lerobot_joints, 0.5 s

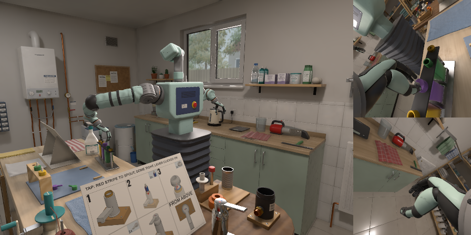R joints 58 15 104 139 -39 -95 23, 31 -561 291, 0 0 -100, -72 -69 0, 40, tips 12 13 104, 18 66 105, 3 66 105. L joints 52 70 -71 83 151 -104 -89, 368 351 170, 0 1 -100, 74 67 0, 16, tips 13 -25 105, 18 -54 105, 4 -54 105. Torso joints 453. Base. Camera -973 1001 571, 69 -70 -17, -71 -70 -1
{"right_j1.pos": 57.9, "right_j2.pos": 15.1, "right_j3.pos": 104.3, "right_j4.pos": 139.5, "right_j5.pos": -39.3, "right_j6.pos": -94.6, "right_j7.pos": 22.9, "right_grip.pos": 50, "right_thumb_x.pos": 12.4, "right_thumb_y.pos": 12.7, "right_thumb_z.pos": 104.2, "right_index_x.pos": 17.9, "right_index_y.pos": 65.6, "right_index_z.pos": 105.4, "right_middle_x.pos": 3.3, "right_middle_y.pos": 65.7, "right_middle_z.pos": 105.2, "left_j1.pos": 52.3, "left_j2.pos": 70.1, "left_j3.pos": -70.8, "left_j4.pos": 83.1, "left_j5.pos": 151.1, "left_j6.pos": -103.9, "left_j7.pos": -88.7, "left_grip.pos": 20, "left_thumb_x.pos": 12.7, "left_thumb_y.pos": -24.9, "left_thumb_z.pos": 104.8, "left_index_x.pos": 18.1, "left_index_y.pos": -53.9, "left_index_z.pos": 105.4, "left_middle_x.pos": 3.8, "left_middle_y.pos": -53.7, "left_middle_z.pos": 105.5, "t1.pos": 453.4, "forward.pos": 0.0, "left.pos": 0.0, "turn_left.pos": 0.0}

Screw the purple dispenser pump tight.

{"right_j1.pos": 57.8, "right_j2.pos": 14.7, "right_j3.pos": 104.6, "right_j4.pos": 139.3, "right_j5.pos": -39.2, "right_j6.pos": -94.3, "right_j7.pos": 23.2, "right_grip.pos": 50, "right_thumb_x.pos": 12.2, "right_thumb_y.pos": 12.9, "right_thumb_z.pos": 104.2, "right_index_x.pos": 18.0, "right_index_y.pos": 65.7, "right_index_z.pos": 105.3, "right_middle_x.pos": 3.3, "right_middle_y.pos": 65.6, "right_middle_z.pos": 105.2, "left_j1.pos": 39.3, "left_j2.pos": 85.7, "left_j3.pos": -66.7, "left_j4.pos": 100.1, "left_j5.pos": 140.2, "left_j6.pos": -51.6, "left_j7.pos": -64.3, "left_grip.pos": 20, "left_thumb_x.pos": 12.1, "left_thumb_y.pos": -25.0, "left_thumb_z.pos": 104.0, "left_index_x.pos": 18.1, "left_index_y.pos": -53.8, "left_index_z.pos": 105.4, "left_middle_x.pos": 3.0, "left_middle_y.pos": -54.0, "left_middle_z.pos": 106.2, "t1.pos": 455.9, "forward.pos": 0.0, "left.pos": 0.0, "turn_left.pos": 0.0}
